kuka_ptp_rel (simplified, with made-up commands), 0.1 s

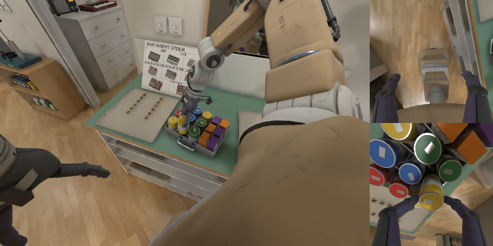R joints -42 130 4 115 -22 8 4, 365 -405 128, 19 18 -96, -70 71 0, 47, tips 0 -33 146, 0 31 146. L joints 123 -3 -87 102 -84 32 -73, 283 24 310, 0 0 -100, 0 -100 0, 126, tips 0 75 146, 0 -74 147. Torso joints 502. Base. Head -50 48. Camera 72 -63 609, 43 -51 -75, -77 -64 0

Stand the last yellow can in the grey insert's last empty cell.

R: PTP_REL {A1 -2.12, A2 -0.05, A3 0.63, A4 -0.74, A5 0.84, A6 -0.74, A7 -0.30}
R: GRIP(32.6)
